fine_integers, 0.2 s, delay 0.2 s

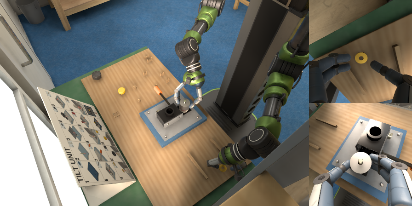R 420 62 82, 55 31 -77, 50 -86 1, 40, tips 0 -29 145, 12 28 146, -12 29 146. L 448 358 26, 0 0 -100, 87 -50 1, 40, tips 0 29 130, 12 -28 130, -12 -28 130. Base. Camera 793 457 886, -27 -49 -83, -85 53 -4
42009,6181,8229,-27130,-7417,-9762,3963,0,-2857,14483,1151,2772,14602,-1152,2860,14631,44826,35830,2582,27161,15705,44,3962,0,2900,12984,1151,-2773,13008,-1152,-2770,13028,0,0,0

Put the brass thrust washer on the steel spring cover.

40928,5616,9679,-27133,-7416,-9764,5151,0,-3518,14438,1152,3412,14607,-1151,3492,14634,44978,35804,1200,27215,15733,51,3934,0,2908,12991,1151,-2701,12980,-1152,-2698,13000,5,12,1
